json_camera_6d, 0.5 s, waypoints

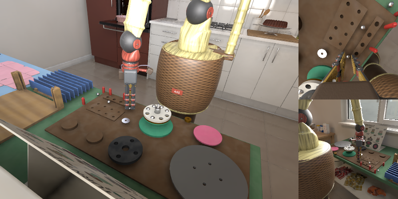R -89 19 788, -7 85 52, -10 -53 84, 21. Camera 483, 7 -85 -53
{"arm": {"position": [-0.089, 0.019, 0.788], "rotation": [-0.992, -0.006, -0.127, -0.105, -0.529, 0.842], "gripper": 0.021}}

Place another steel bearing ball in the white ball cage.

{"arm": {"position": [-0.087, 0.028, 0.782], "rotation": [-0.992, -0.006, -0.127, -0.105, -0.528, 0.843], "gripper": 0.021}}
